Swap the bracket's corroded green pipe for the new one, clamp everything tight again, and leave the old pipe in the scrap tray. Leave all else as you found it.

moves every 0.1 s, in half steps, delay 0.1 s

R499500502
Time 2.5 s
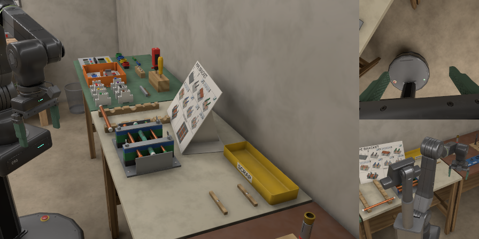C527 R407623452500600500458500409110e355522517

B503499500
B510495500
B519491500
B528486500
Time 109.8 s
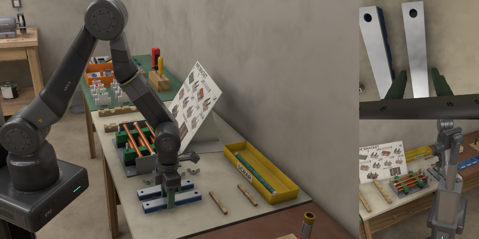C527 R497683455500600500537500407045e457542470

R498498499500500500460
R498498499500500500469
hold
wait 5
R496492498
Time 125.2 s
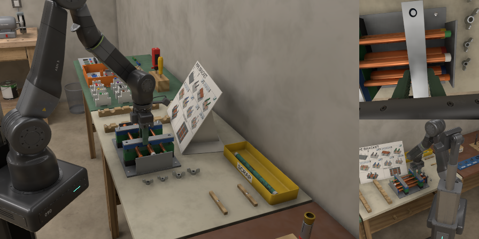C527 R473664515500600500537500407030e425529497

R499508497
R498502499
R498502499500500500516
hold
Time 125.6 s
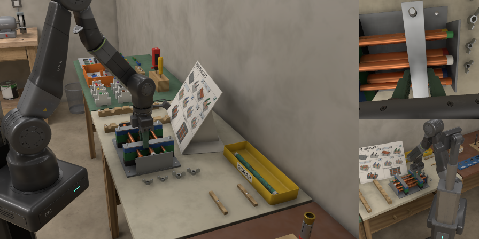C527 R473666515501600500537500407030e426529498

hold
hold
hold
hold
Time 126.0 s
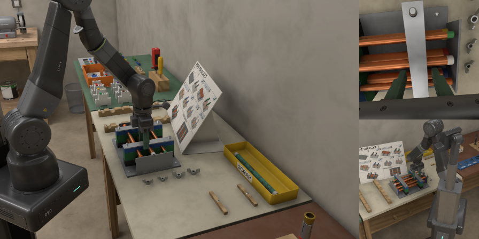C527 R473666515500600500537500407046e426529498

hold
hold
hold
R499500497
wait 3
R499486497
R499472497
R503458495
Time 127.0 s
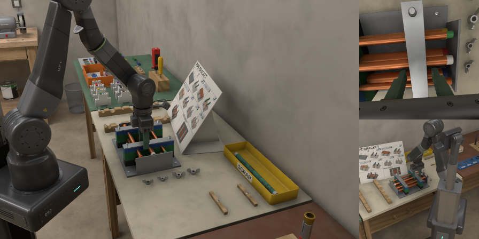C527 R473665515500600500537500407046e425529497

R509454491500502500496
R529462480500508500500
R549474465500514500500
R568484452500522500500
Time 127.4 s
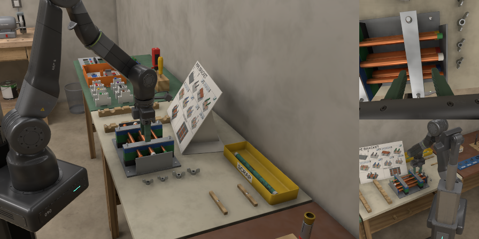C527 R478656511500600500533500406042e422526491

R581492445500530500500
R584504442500532500500
R581514445500530500500
R566530453500526500500
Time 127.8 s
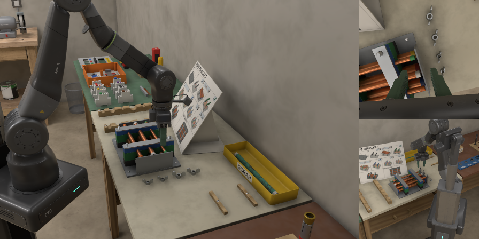C527 R493655501500600500514500401042e431529488

R550548464501520498500
R531562475499510497500
R517566486
R507554494
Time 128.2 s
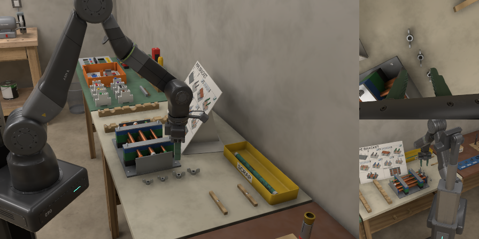C527 R506667492500600500499500400042e448538489

R499536497
R496516498
hold
hold
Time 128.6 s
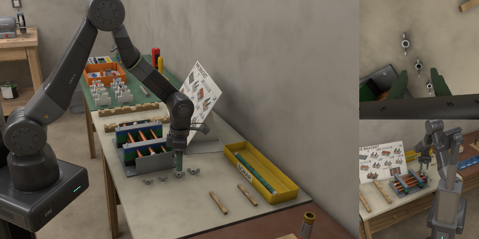C527 R506674492500600500499500400042e451541490

hold
hold
hold
R496498500
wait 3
R498506499500500500492
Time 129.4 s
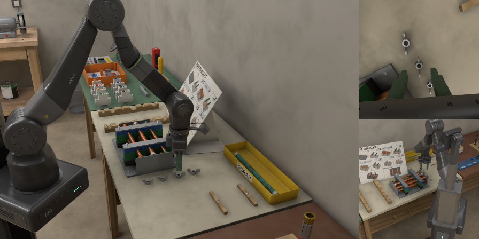C527 R506674492500600500500500400042e451540490

R498516499
R498530499
R498538499
R496534498
